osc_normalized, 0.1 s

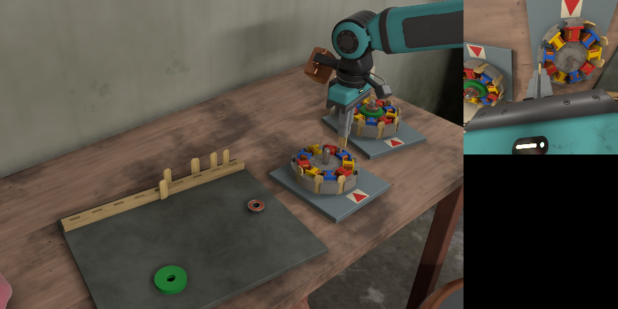R 353 -429 101, 0 0 -100, 83 56 0, 3. Camera 855 439 710, -22 -79 -57, -96 26 0

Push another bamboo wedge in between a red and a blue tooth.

[0.000, -0.003, -0.010, 0.000, 0.000, 0.000, 1.00]
